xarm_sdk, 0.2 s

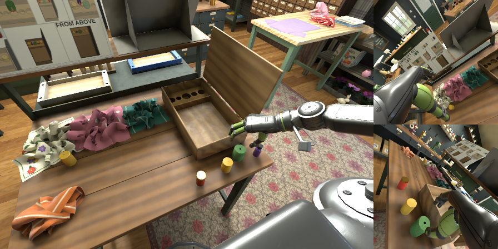R 346 -365 107, 19 20 -96, 63 73 27, 62, tips 15 8 124, 24 85 125, 6 85 125, -10 40 66, -21 39 60. L 553 64 557, 0 0 -100, -100 0 0, 96, tips 15 12 123, 21 -106 124, 4 -106 125, -13 -107 122, -28 -104 102. Base. Head -25 48. Camera 95 -21 607, 60 -29 -74, -42 -91 1
right.set_servo_cartesian([345.6, -364.6, 106.7, 164.3, 0.7, 139.0])
right.set_gripper_position(551)
right.move_thumb(15.0, 8.2, 124.3)
right.move_index(23.5, 85.3, 125.4)
right.move_middle(5.8, 85.5, 125.3)
right.move_ring(-9.6, 40.0, 66.1)
right.move_little(-21.5, 39.4, 59.7)
left.set_servo_cartesian([552.8, 64.0, 557.3, -179.9, 0.0, -89.9])
left.set_gripper_position(850)
left.move_thumb(15.1, 12.0, 123.1)
left.move_index(21.1, -105.7, 124.2)
left.move_middle(4.0, -106.2, 125.3)
left.move_ring(-12.5, -106.9, 121.5)
left.move_little(-28.1, -104.4, 102.2)
base.move(0.0, 0.0, 0.0)
head.move(-25.0, 48.1)

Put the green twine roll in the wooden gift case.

right.set_servo_cartesian([344.9, -365.1, 101.8, 164.3, 0.7, 139.0])
right.set_gripper_position(552)
right.move_thumb(15.1, 8.0, 124.3)
right.move_index(23.4, 85.7, 125.4)
right.move_middle(5.8, 85.6, 125.4)
right.move_ring(-9.7, 40.0, 66.2)
right.move_little(-20.5, 39.4, 59.8)
left.set_servo_cartesian([552.6, 64.0, 557.4, -179.8, 0.0, -89.9])
base.move(-0.1, 0.0, 0.0)
head.move(-24.8, 48.0)
